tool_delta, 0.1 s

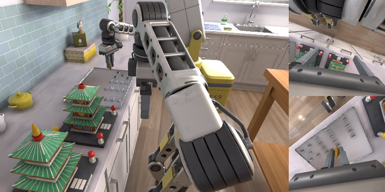R -172 423 942, 0 100 1, -48 1 -88, 17. L 13 283 410, 0 100 0, -2 0 -100, 110. Base. Camera 1516, 2 55 84, 100 -4 0

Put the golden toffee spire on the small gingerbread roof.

R517557473500500500498 L500500500 B500500500
